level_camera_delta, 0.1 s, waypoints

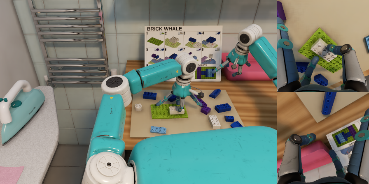R 436 530 927, -2 94 35, -25 -34 91, 46, tips 0 -29 124, 96 0 109, 0 30 123, -93 0 112. L 170 614 758, -3 100 2, 1 2 -100, 30, tips 0 21 123, 93 0 111, 0 -22 123, -94 0 111. Base. Camera 667, -1 58 82, 100 1 0

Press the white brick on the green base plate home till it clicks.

R500501501500500501500t500500500i501500499m500500500r496500497 L494497502499500498481t500489500i503500497m500510500r497500498 B500500500
